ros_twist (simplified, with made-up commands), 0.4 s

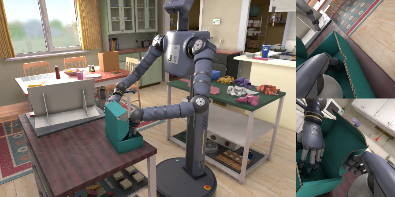R 537 -14 933, 32 35 -88, 60 65 47, 65, tips 15 6 124, 20 85 125, 4 87 125, -13 88 122, -28 90 109. L 508 146 835, 9 -2 -100, -3 100 -3, 93, tips 12 9 124, 20 -97 127, 4 -101 125, -12 -102 121, -27 -101 104. Base. Camera 901 1135 1468, -44 -83 -34, -88 47 -2

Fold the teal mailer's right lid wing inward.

right_twist: {linear: {x: 0.022, y: 0.102, z: 0.003}, angular: {x: 0.11, y: -0.13, z: -0.61}}
right_gripper: {position: 0.066}
right_thumb: {thumb_x: 0.000, thumb_y: 0.000, thumb_z: 0.000}
right_index: {index_x: 0.002, index_y: 0.003, index_z: 0.001}
right_middle: {middle_x: 0.000, middle_y: 0.000, middle_z: 0.000}
right_ring: {ring_x: 0.000, ring_y: 0.000, ring_z: 0.000}
right_little: {little_x: 0.000, little_y: 0.000, little_z: 0.000}
left_twist: {linear: {x: 0.000, y: 0.000, z: 0.000}, angular: {x: 0.00, y: 0.00, z: 0.00}}
left_gripper: {position: 0.078}
left_thumb: {thumb_x: 0.000, thumb_y: 0.000, thumb_z: 0.000}
left_index: {index_x: 0.000, index_y: 0.000, index_z: 0.000}
left_middle: {middle_x: 0.000, middle_y: 0.000, middle_z: 0.000}
left_ring: {ring_x: 0.000, ring_y: 0.000, ring_z: 0.000}
left_little: {little_x: 0.000, little_y: 0.000, little_z: 0.000}
cmd_vel: {linear: {x: 0.000, y: 0.000}, angular: {z: 0.000}}
